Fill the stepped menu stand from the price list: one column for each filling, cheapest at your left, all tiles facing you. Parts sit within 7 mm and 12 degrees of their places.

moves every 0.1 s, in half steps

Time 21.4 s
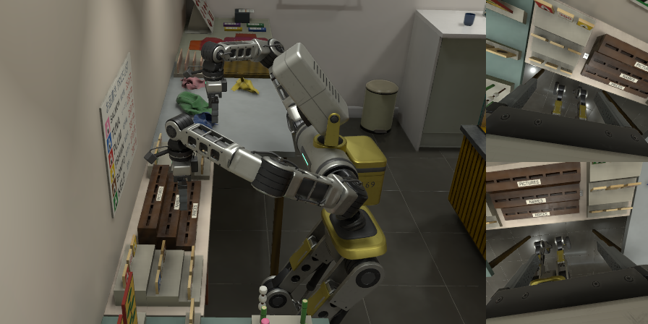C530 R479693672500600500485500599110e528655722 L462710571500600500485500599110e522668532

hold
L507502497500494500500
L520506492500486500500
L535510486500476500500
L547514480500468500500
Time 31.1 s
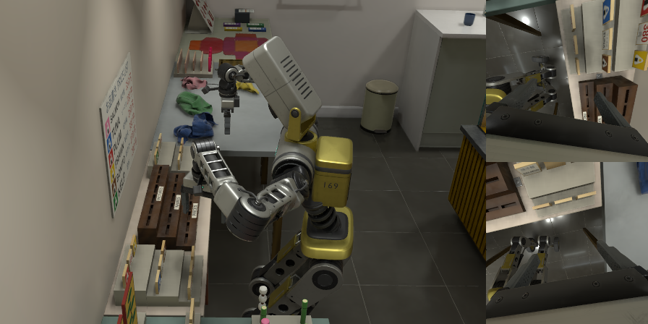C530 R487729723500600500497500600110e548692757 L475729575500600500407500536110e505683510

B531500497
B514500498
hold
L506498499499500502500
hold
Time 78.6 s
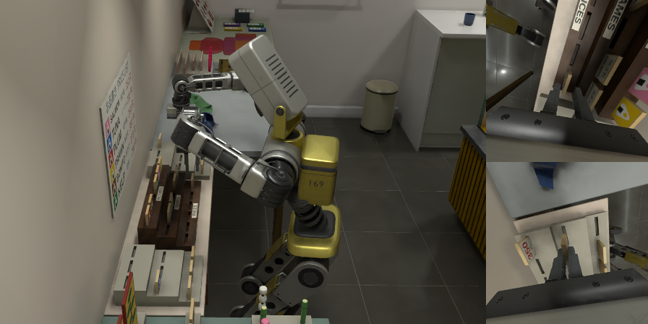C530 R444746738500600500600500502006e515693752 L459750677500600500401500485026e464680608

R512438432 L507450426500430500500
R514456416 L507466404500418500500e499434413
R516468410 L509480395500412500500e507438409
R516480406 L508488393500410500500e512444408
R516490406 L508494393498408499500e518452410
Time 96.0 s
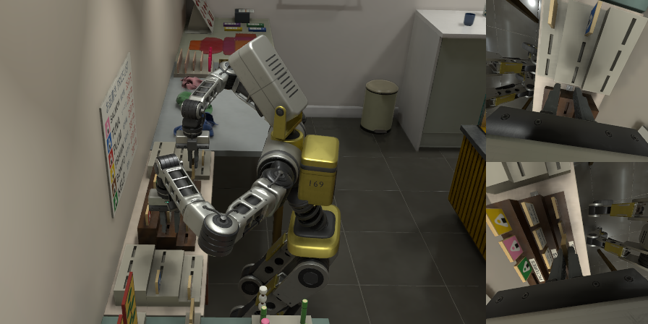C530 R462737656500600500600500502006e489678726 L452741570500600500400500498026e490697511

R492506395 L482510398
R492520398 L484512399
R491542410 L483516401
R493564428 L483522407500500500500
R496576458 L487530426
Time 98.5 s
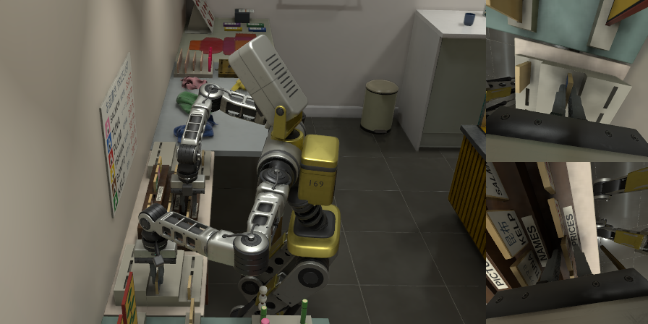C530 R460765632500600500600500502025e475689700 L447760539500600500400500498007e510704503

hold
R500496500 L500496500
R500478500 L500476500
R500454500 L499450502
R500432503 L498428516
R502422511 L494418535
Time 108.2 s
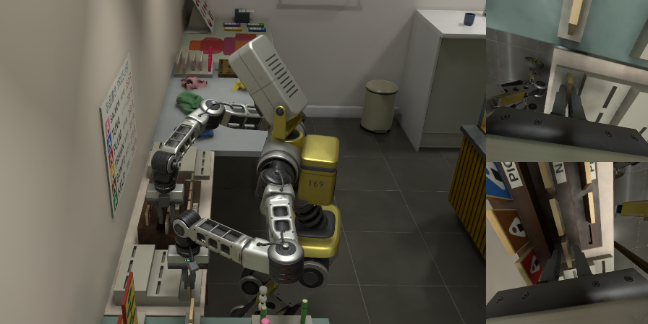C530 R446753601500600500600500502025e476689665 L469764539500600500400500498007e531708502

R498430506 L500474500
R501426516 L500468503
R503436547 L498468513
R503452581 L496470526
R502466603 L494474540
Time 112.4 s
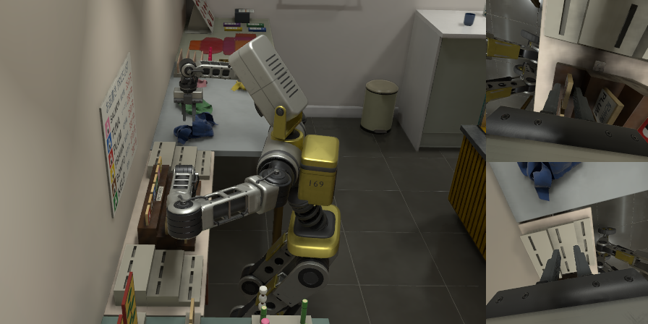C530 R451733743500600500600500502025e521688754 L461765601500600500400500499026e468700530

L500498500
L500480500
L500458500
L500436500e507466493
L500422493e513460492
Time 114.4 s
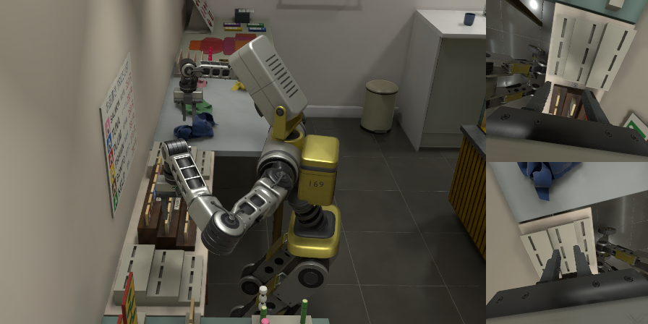C530 R451733743500600500600500502025e521688754 L459728570500600500400500499060e493694510

hold
hold
hold
hold
hold
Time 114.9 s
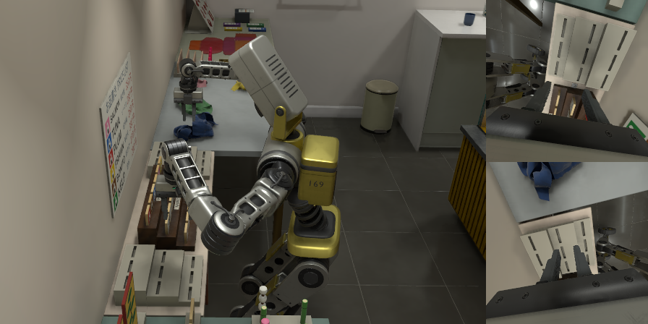C530 R451733743500600500600500502025e521688754 L459728570500600500400500499060e493694510

done
